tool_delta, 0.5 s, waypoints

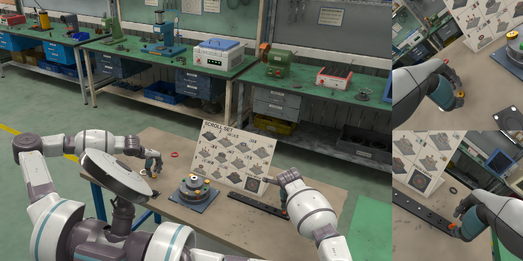R 405 1024 1121, 0 100 0, 51 0 86, 28, tips 21 34 153, 33 82 154, 9 82 154. L -229 1061 1409, 0 100 -1, -54 0 -84, 31, tips 21 -32 153, 34 -83 155, 9 -84 154. Base. Camera 1104, 0 50 87, 100 0 0

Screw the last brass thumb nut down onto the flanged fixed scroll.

R500500500500500500501t500500500i500500500m500500500 L498500520501499500500t500500500i500499500m500500500 B500500500
